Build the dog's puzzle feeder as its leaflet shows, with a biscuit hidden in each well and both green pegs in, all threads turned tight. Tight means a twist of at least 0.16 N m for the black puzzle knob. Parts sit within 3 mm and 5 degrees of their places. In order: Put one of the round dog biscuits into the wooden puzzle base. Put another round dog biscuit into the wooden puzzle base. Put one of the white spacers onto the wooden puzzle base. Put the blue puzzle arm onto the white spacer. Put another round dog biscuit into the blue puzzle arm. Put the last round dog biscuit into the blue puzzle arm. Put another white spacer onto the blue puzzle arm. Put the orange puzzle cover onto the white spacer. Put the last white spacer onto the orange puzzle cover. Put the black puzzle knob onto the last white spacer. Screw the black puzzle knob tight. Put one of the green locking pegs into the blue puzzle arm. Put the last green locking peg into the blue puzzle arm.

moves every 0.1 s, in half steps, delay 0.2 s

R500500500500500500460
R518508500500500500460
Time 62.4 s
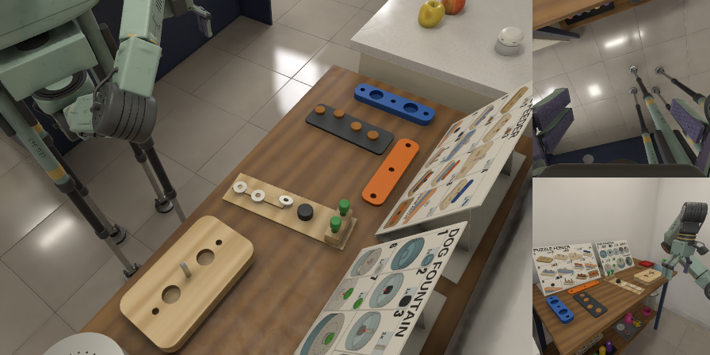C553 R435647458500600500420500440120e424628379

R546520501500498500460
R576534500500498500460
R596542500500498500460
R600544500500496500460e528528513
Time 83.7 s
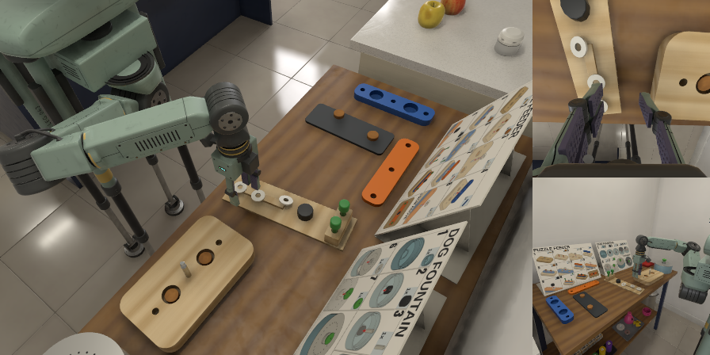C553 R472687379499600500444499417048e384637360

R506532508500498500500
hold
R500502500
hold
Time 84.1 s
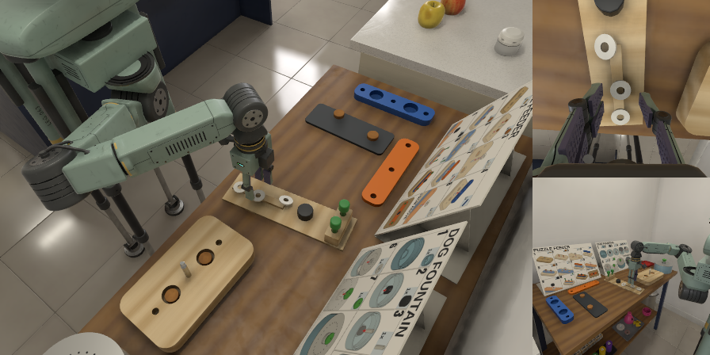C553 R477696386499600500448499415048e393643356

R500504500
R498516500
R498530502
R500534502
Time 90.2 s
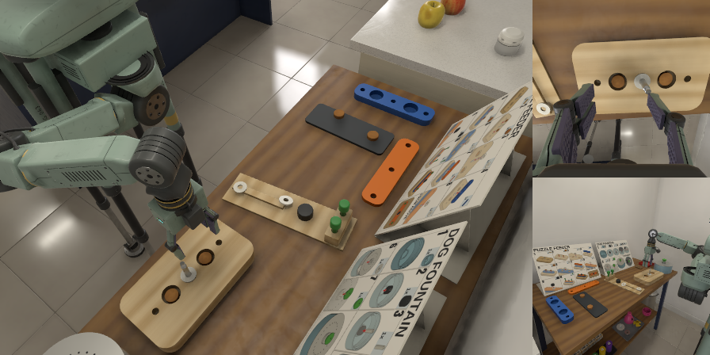C553 R451677344500600500434500425070e365641366

R578512578e562478487
R580510580
R576510578500498498500
R576510576e580502482
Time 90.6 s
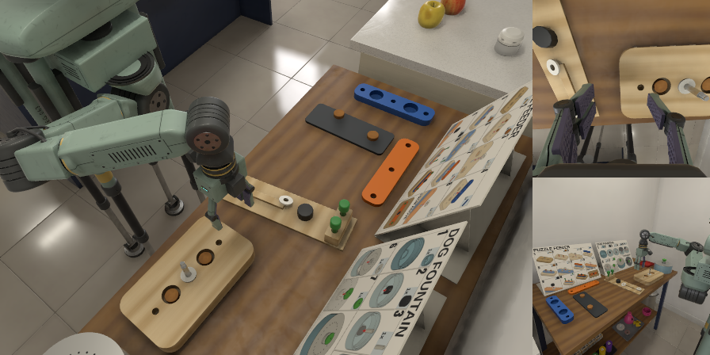C553 R468679360499600500435499424070e378637362

R578512576502498500500e591514478
R580512578502498500500e594506488
R578510578500498498500
R578508580500498498500e598506500
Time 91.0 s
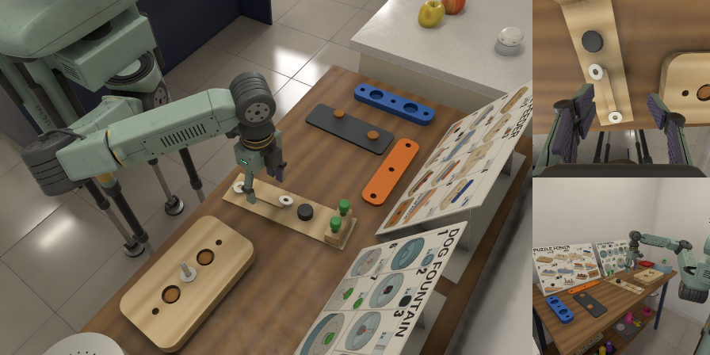C553 R484681377499600500436500423070e395636359

R576510578e604520500
R578512576500498498500
R578510578500496498500
R578510578
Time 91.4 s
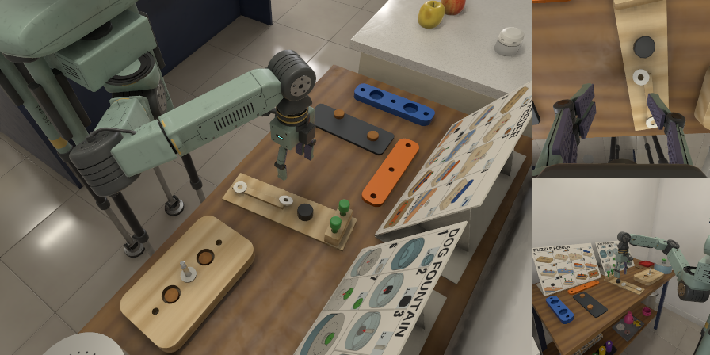C553 R501683393499600500437499422070e417637359

R578510576
R576510576500498498500
R578510580
R580510578500498498500
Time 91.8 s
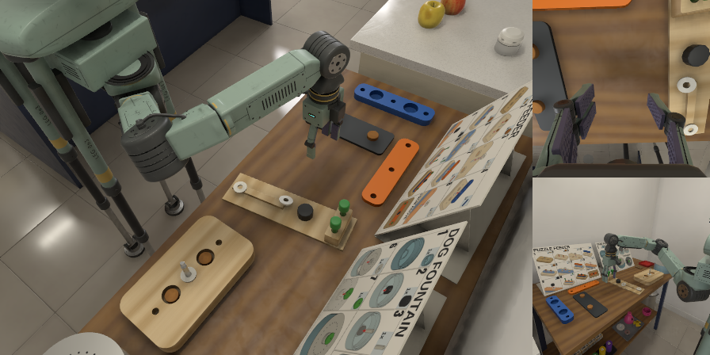C553 R518685410499600500438499421070e438636365

R580510576
R578512576500498498500
R578512578
R580510578500498498500
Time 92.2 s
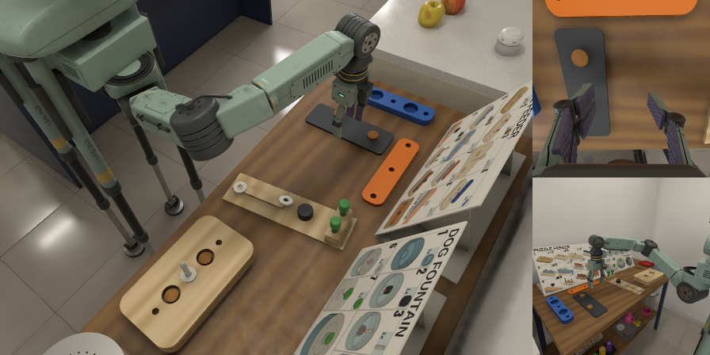C553 R535688426499600500439499421070e457637377

R578510576
R578510574500498498500
R578510576
R580510578500498496500
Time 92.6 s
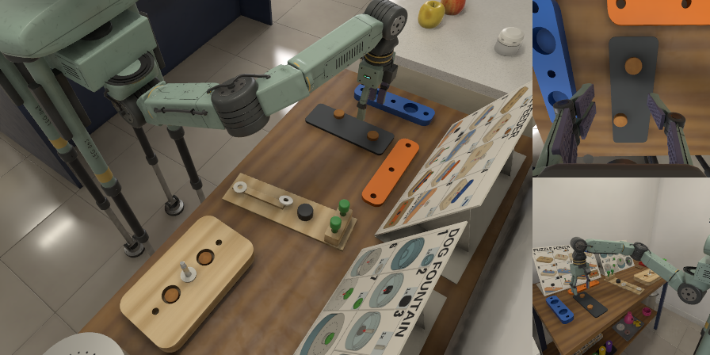C553 R552690443499600500440499420070e474641394

R576512574500496496500
R561522557
R541532537
R522524514
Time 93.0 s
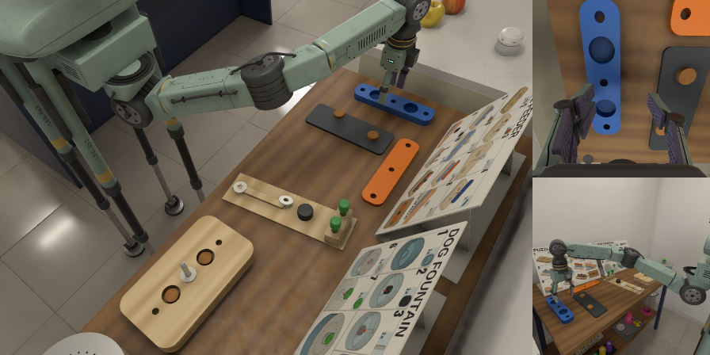C553 R568692459499600500442499419070e487646417

hold
hold
hold
hold
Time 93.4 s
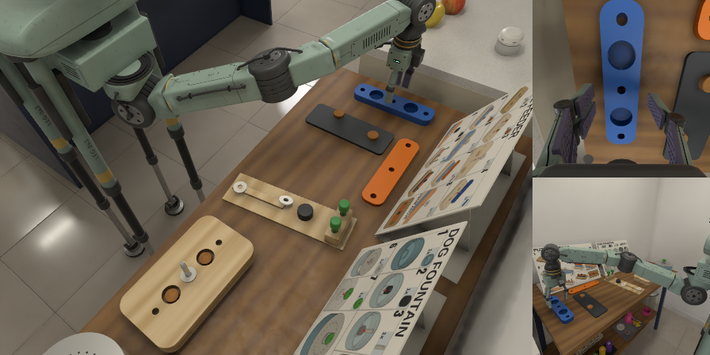C553 R572696462500600500442500419070e490649426

hold
R502522500
R502544498
R500550498
R500540498
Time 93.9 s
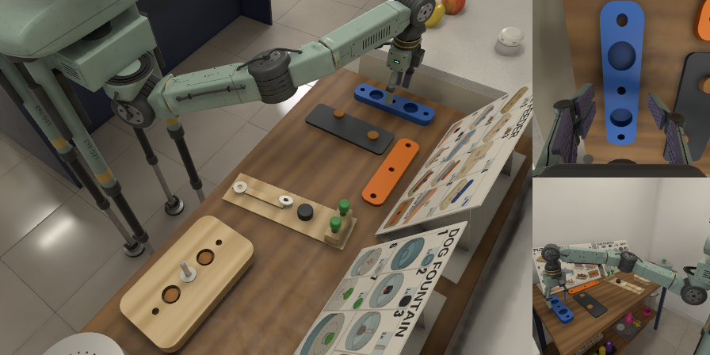C553 R572698462501600500442500419070e490650425

R500524500
R500510500
R500502500
hold
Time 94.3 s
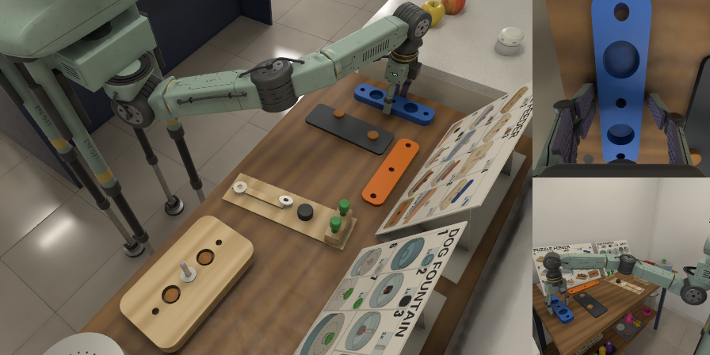C553 R572706462500600500442500419070e491654423

R500500500500500500478
hold
hold
hold
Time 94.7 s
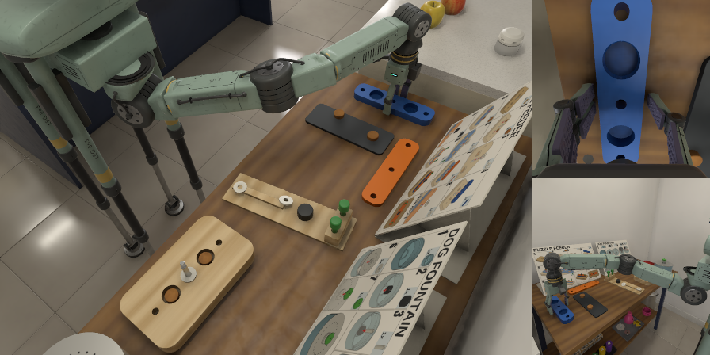C553 R572707462500600500442500419069e491654423

hold
hold
hold
R500500500500500500490
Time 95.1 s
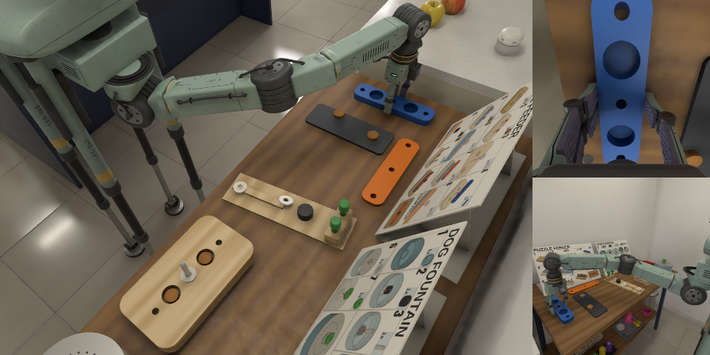C553 R572707462500600500442500419056e491654423

hold
hold
hold
hold
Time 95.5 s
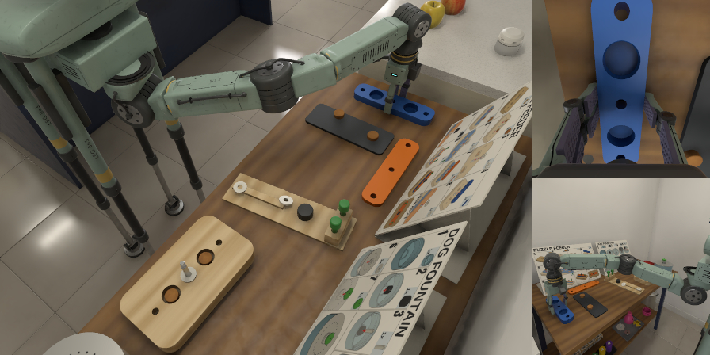C553 R572707462500600500442500419056e491654423

R500468500
R496438496500502500500
R475426475500510500500
R451436453500518500500
R435458435502526502500e452458399
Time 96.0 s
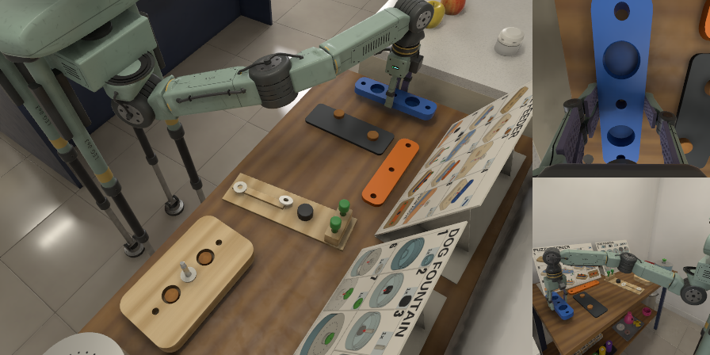C553 R571699461500600500441500419056e490651424

R426478426502530502500e446462395
R422488422500530502500
R420488420500530502500
R418488420502532504500e432490406
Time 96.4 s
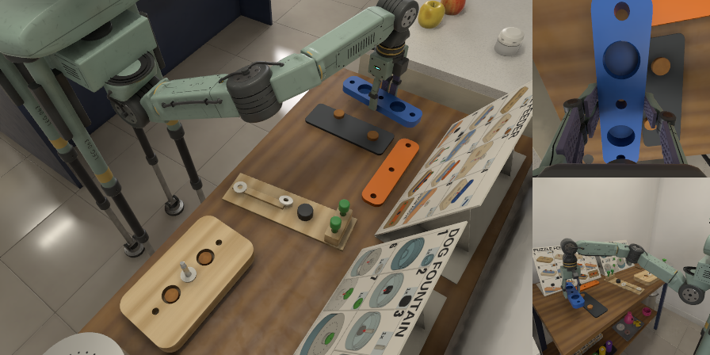C553 R557691448501600500427501432056e481642404

R420488422502532502500e436504415
R420490420500532502500
R420488420500530502500
R420488422500530502500
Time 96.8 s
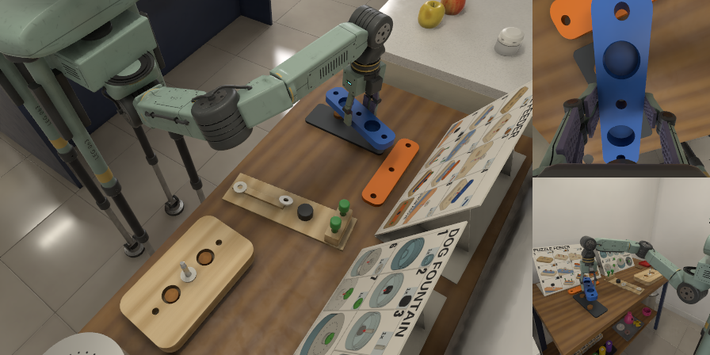C553 R540688431501600500413501451056e466639384

R418488420500532502500
R420488422502532502500e419516442
R420488420502532502500e415524444
R420490420500532502500
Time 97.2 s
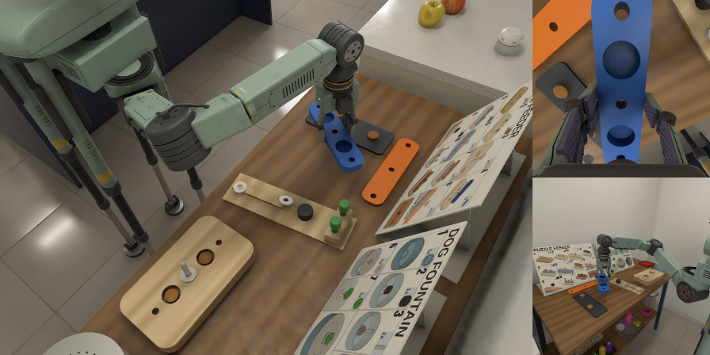C553 R523686415501600500404501471056e448636370

R420488422500532502500
R420488422500530502500
R422490422500530502500
R422490422500532502500
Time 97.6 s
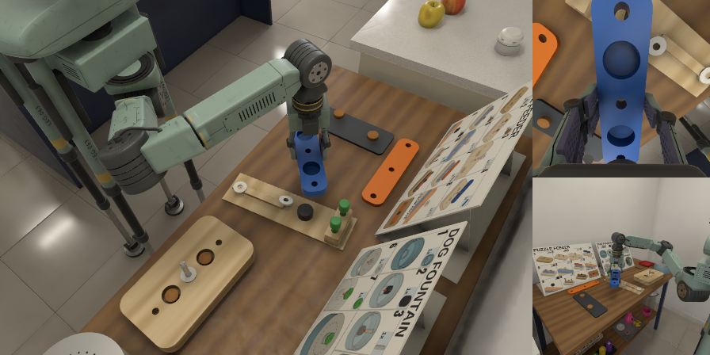C553 R506683398501600500400501494056e428639360

R418488420500532502500
R420488422500530502500
R420488420500532502500
R420488422500532500500e406498510
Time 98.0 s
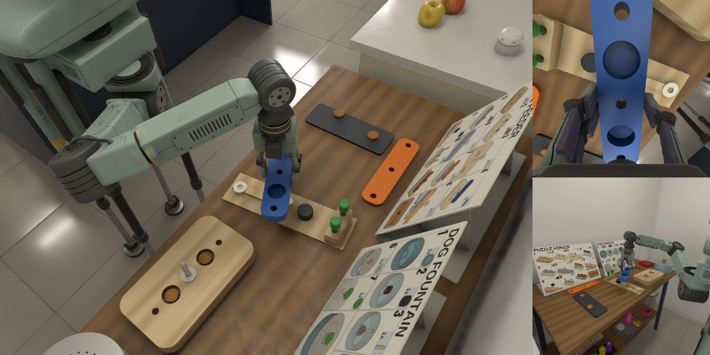C553 R489681382501600500401501516056e407639357

R422488424500530500500e410486520
R422488422500530502500e415490522
R420488420500532502500e421498522
R424488424500530500500
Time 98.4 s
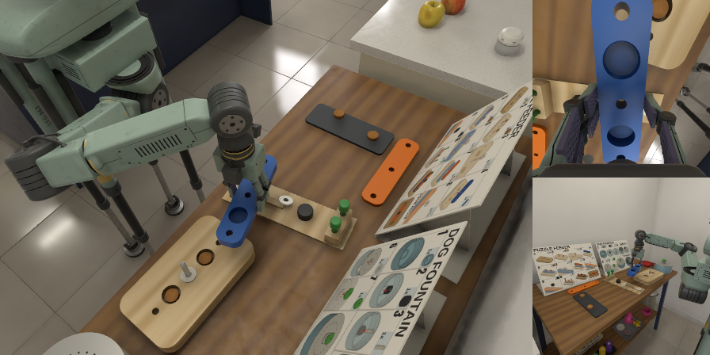C553 R472679365501600500408501539056e386639359

R426490426500528500500
R441506443500522502500
R461520463500516502500
R482518482
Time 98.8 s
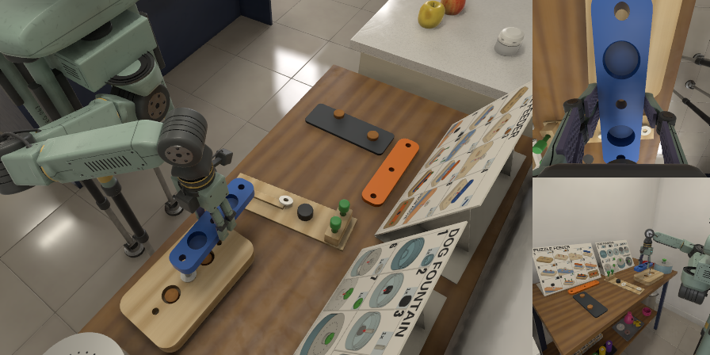C553 R456677350501600500418500558056e371640363

hold
hold
hold
R484500482
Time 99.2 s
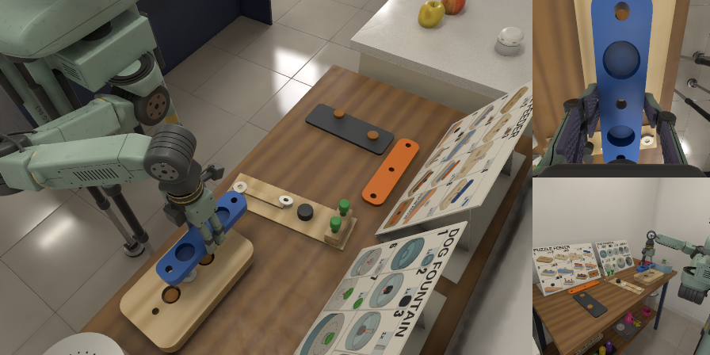C553 R452680346500600500421500561056e367642364

R467502463
R455504451
R455506451
R467504465
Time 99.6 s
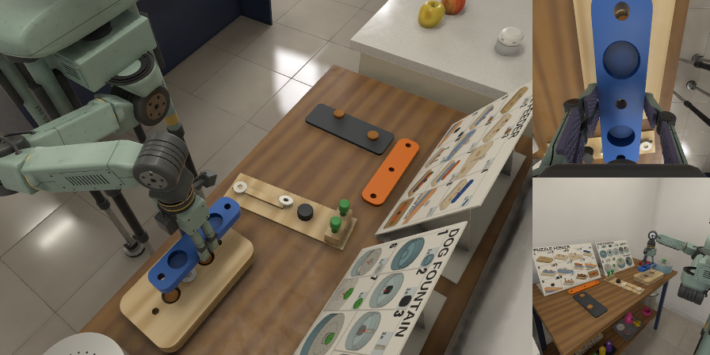C553 R447680341500600500421500561056e365643365

R480502478
R492504490
R494508494
R496514498
